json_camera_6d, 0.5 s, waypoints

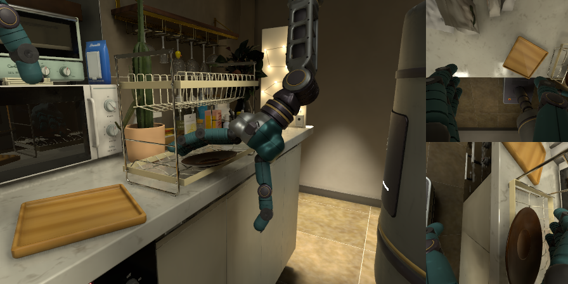R 1 120 708, -65 76 4, -71 -63 31, 202, tips 0 -150 209, 37 148 215, 0 148 215, -37 147 215. L -364 -99 340, 2 98 21, 54 -19 82, 202, tips 0 120 232, 37 -117 234, 0 -117 234, -37 -117 234. Camera 256, -2 -98 -21
{"right": {"position": [0.001, 0.120, 0.708], "rotation": [-0.263, -0.175, -0.949, -0.710, -0.630, 0.313], "gripper": 0.202, "thumb": [0.000, -0.150, 0.209], "index": [0.037, 0.148, 0.215], "middle": [0.000, 0.148, 0.215], "ring": [-0.037, 0.147, 0.215]}, "left": {"position": [-0.364, -0.099, 0.340], "rotation": [-0.839, -0.099, 0.535, 0.544, -0.186, 0.819], "gripper": 0.202, "thumb": [0.000, 0.120, 0.232], "index": [0.037, -0.117, 0.234], "middle": [0.000, -0.117, 0.234], "ring": [-0.037, -0.117, 0.234]}}

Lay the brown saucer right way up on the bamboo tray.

{"right": {"position": [0.010, 0.105, 0.708], "rotation": [-0.248, -0.157, -0.956, -0.687, -0.667, 0.287], "gripper": 0.202, "thumb": [0.000, -0.143, 0.215], "index": [0.037, 0.141, 0.218], "middle": [0.000, 0.141, 0.218], "ring": [-0.037, 0.140, 0.218]}, "left": {"position": [-0.364, -0.099, 0.340], "rotation": [-0.839, -0.100, 0.534, 0.543, -0.185, 0.819], "gripper": 0.202, "thumb": [0.000, 0.120, 0.232], "index": [0.037, -0.117, 0.234], "middle": [0.000, -0.117, 0.234], "ring": [-0.037, -0.117, 0.234]}}
